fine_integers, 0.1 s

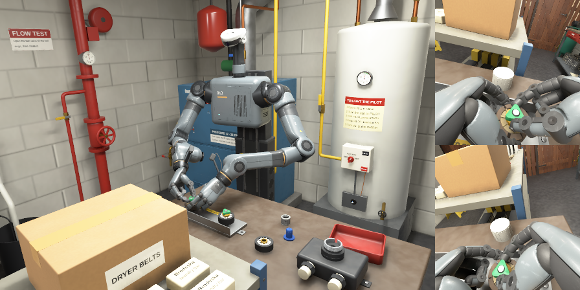R 627 94 911, 8 74 -67, 95 -26 -17, 9, tips 16 27 123, 25 61 124, 6 44 65, -13 41 58. L 622 111 890, 13 -70 -71, -96 -28 9, 31, tips 13 -14 123, 26 -78 125, 6 -44 67, -13 -40 59. Camera 1458 803 1443, -79 -54 -28, -55 83 -5
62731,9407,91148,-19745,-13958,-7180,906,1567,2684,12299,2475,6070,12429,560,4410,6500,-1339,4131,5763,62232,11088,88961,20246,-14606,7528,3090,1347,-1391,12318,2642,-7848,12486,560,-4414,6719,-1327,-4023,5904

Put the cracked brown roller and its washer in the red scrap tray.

62747,9304,91630,-19729,-14014,-7259,0,1975,5467,11295,2281,3343,11054,560,4512,6332,-1327,4137,5750,62159,11092,89946,20213,-14658,7630,1630,2017,-4381,11723,2342,-4553,11485,560,-4414,6498,-1325,-4124,5780
